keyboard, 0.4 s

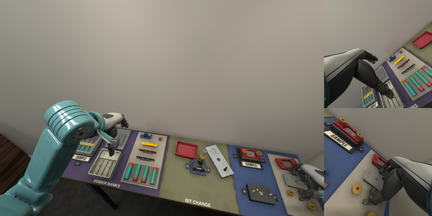R 540 598 199, 0 100 1, 30 -1 95, 35, tips 15 12 111, 15 82 113, 7 43 74. L -152 409 283, 0 100 -1, -18 -1 -98, 96, tips 15 12 123, 21 -106 124, 4 -106 125. Base. Camera 1411, 0 69 73, 100 0 0

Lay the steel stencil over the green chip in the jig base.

R> a1 f2 x5 thumb 0 4 -5 index 1 -4 -5
